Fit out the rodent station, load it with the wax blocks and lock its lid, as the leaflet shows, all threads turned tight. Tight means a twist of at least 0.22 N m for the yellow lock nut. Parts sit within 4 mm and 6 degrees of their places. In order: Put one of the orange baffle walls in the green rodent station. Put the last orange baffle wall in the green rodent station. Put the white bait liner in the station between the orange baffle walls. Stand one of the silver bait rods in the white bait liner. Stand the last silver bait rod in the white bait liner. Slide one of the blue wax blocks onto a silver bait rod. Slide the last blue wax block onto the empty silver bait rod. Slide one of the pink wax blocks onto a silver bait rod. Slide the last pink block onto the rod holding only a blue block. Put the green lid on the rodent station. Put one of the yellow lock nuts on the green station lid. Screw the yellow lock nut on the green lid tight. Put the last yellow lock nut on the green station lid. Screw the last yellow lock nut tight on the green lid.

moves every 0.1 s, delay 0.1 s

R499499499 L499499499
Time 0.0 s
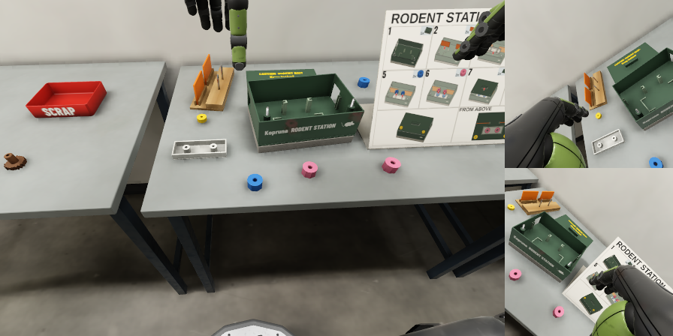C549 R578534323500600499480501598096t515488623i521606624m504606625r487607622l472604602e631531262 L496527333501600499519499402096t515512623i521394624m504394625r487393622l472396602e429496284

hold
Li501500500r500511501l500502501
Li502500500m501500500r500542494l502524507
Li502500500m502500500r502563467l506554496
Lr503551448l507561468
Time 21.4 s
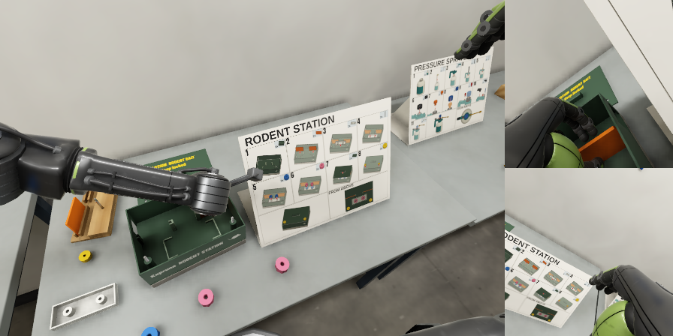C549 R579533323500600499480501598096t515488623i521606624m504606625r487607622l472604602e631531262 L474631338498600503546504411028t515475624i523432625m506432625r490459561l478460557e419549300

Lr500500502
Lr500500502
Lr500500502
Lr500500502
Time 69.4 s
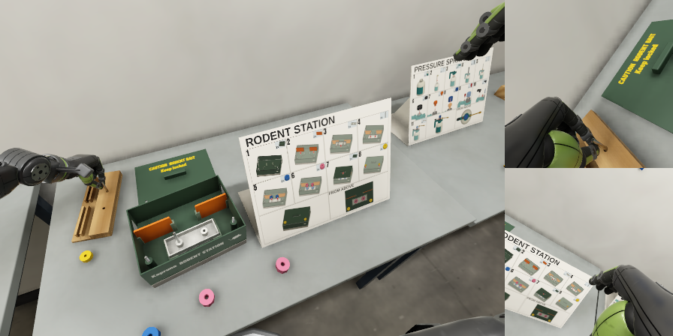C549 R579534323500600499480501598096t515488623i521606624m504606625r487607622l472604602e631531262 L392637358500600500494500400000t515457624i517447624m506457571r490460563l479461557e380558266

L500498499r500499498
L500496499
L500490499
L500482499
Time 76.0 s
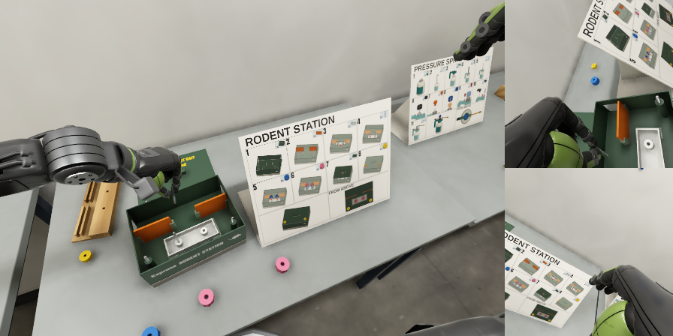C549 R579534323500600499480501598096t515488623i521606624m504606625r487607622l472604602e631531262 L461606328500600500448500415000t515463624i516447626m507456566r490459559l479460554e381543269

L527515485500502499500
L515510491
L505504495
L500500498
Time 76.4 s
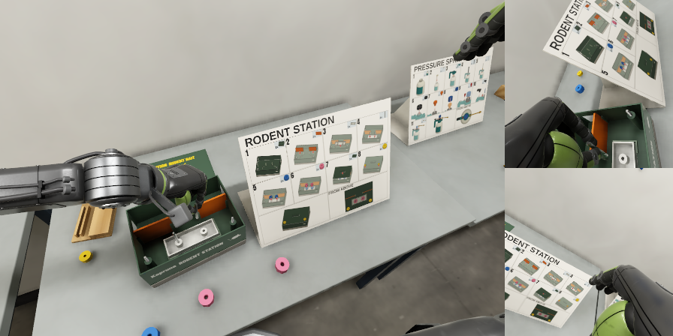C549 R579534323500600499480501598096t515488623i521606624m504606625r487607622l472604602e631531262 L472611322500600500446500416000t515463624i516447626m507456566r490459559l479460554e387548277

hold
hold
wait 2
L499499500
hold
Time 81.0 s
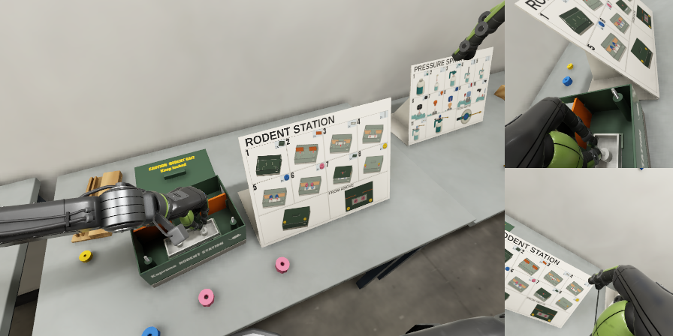C549 R579534323500600499480501598096t515488623i523606624m506606625r490539569l478539561e631531262 L471630323512599497446504416000t516464624i517446626m507456566r490459559l479460554e385561273

Lt500509500i499488499m500500502r500500502l500500502
Rr500501499 Lt500506500i499490499m500499503r500500503l500501503
Lt500503500i499493500m500499504r500500503l501502503
Rr500501499 Lm499499503r500500503l501501503
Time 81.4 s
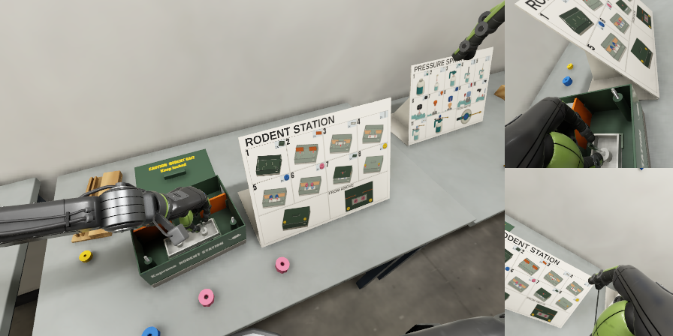C549 R579534323500600499480501598096t515488623i523606624m506606625r490539567l479539560e631531262 L471630323512599497446504416010t515471624i516437625m507456568r490459561l478460555e385561273

hold
Li500501500m500500502r500500502
Lm500500502r500500502l500500501
L499498499l500500501
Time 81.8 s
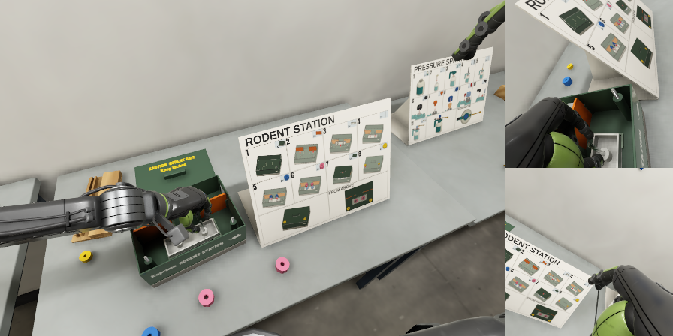C549 R579534323500600499480501598096t515488623i523606624m506606625r490540567l479539560e631531262 L471630323512599497446504416012t515471624i515434626m506455571r490459564l479461558e385561273

L499497499m500500501r500501501
L499496499m500501501r500501501
L499492499
L500487499m500501501
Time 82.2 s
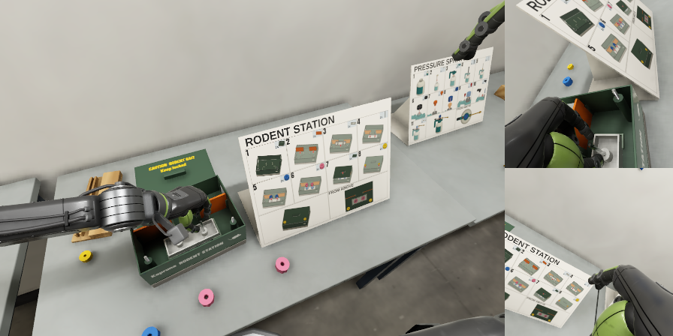C549 R579534323500600499480501598096t515488623i523606624m506606625r490540567l479539560e631531262 L471630323512599497446504416012t515471624i515435626m506455572r490460566l479461559e385560273

L500481499m500501501
L499476498
L493472498500499500500m500500501
L483469497500497501500e490477489
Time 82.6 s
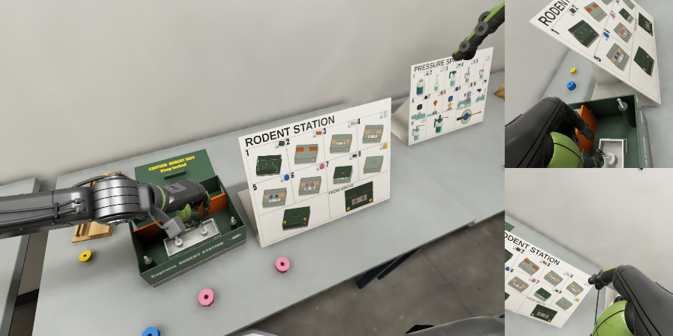C549 R579534323500600499480501598096t515488623i523606624m506606625r490540567l479539560e631531262 L471622323512599498446504416011t515471624i515435626m506457574r490460566l479461559e384556273

L472466496500495501500
L462465494500493502500
L456466493500492502500
L454467493500492502500
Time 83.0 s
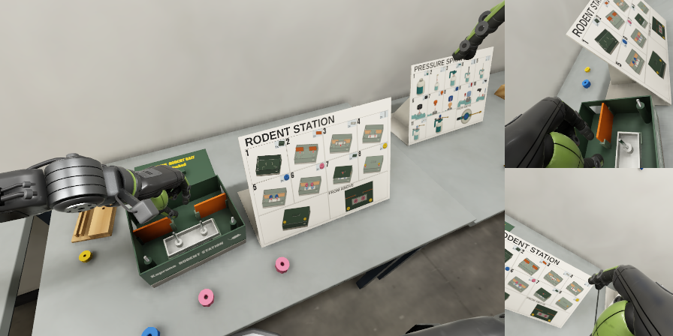C549 R579534323500600499480501598096t515488623i523606624m506606625r490540567l479539560e631531262 L460609322510599499452504412011t515471624i515435626m506456574r490460566l479461559e378547264

L453467494500491503500
L453467494500491503500
L453467494500490503500e491490463
L453468493499490503500
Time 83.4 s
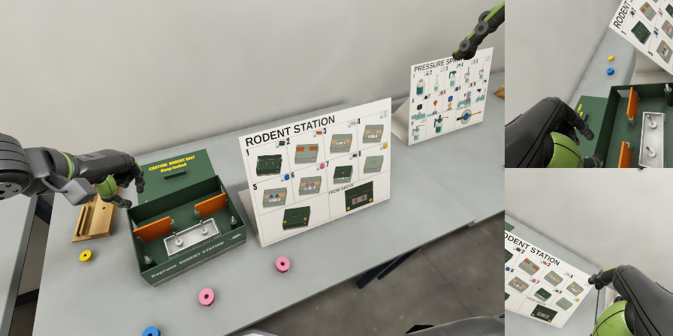C549 R579533323500600499480501598096t515488623i523606624m506606625r490540567l479539560e631531262 L441595320507600500464503407011t515471624i515435626m506456574r490460566l479461559e371542247

L454468493499491503500
L454468494499491503500
L453468495499492503500
L454469495499493503500
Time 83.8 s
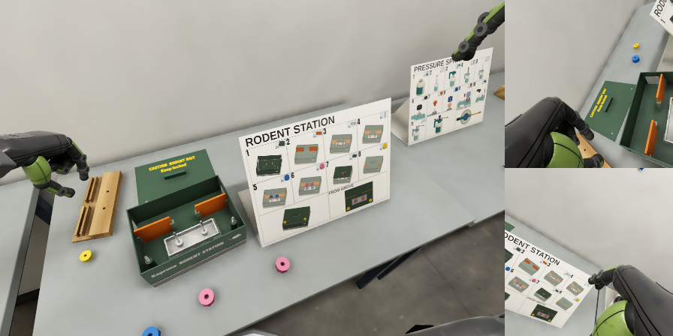C549 R579534323500600499480501598096t515488623i523606624m506606625r490540567l479539560e631531263 L420581318503600500477501403011t515471624i515435626m506456574r490460566l479461559e369540233

L460472495500495502500
L468478496
L480486498500499500500
L492494499
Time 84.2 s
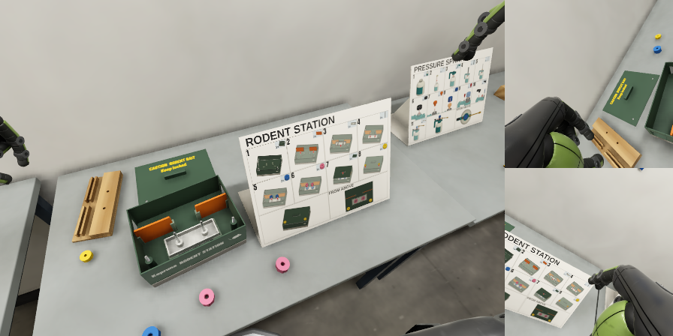C549 R579534323500600499480501598096t515488623i523606624m506606625r490540567l479539560e631531263 L403570316500600500484500401011t515471624i515435626m506456574r490460566l479461559e368541226

hold
hold
hold
hold
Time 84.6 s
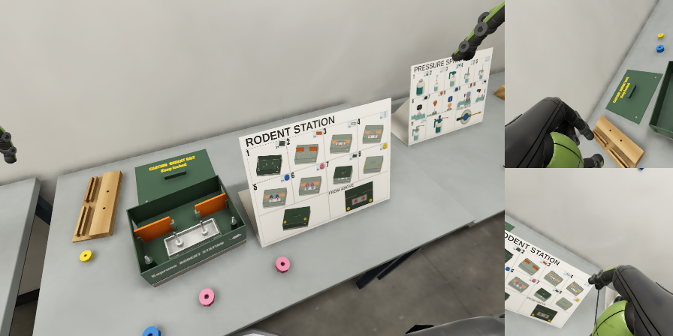C549 R579534323500600499480501598096t515488623i523606624m506606625r490540567l479539560e631531263 L401569316500600500485500401011t515471624i515435626m506456574r490460566l479461559e368541225

hold
L501500500
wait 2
L500499499
B500499503
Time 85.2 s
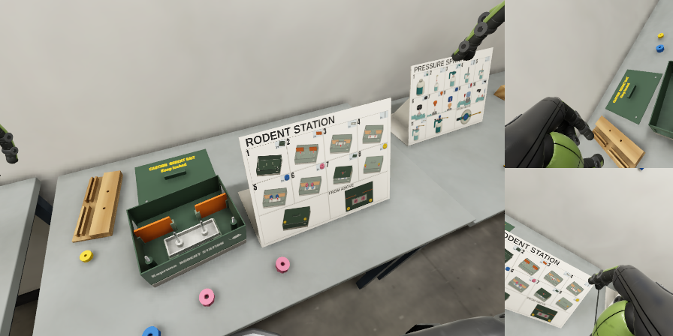C549 R579534323500600499480501598096t515488623i523606624m506606625r490540567l479539560e631531263 L401569316500600500485500401011t515471624i515435626m506456574r490460566l479461559e368541226

B499497510
B498493519
B497489529
B497486539
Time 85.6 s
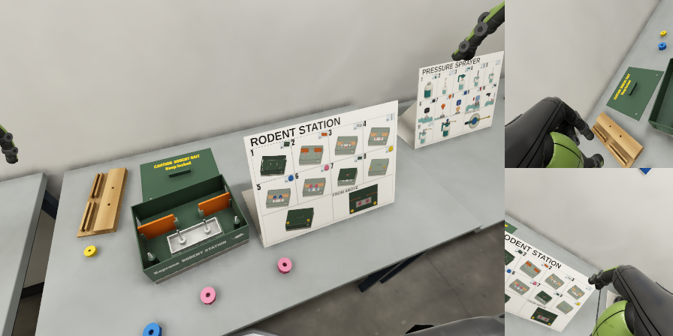C549 R579534323500600499480501598096t515488623i523606624m506606625r490540567l479539560e632531261 L402569316500600500485500401011t515471624i515435626m506456574r490460566l479461559e368541227

B496484548
B496481556
B495478563
B495476569
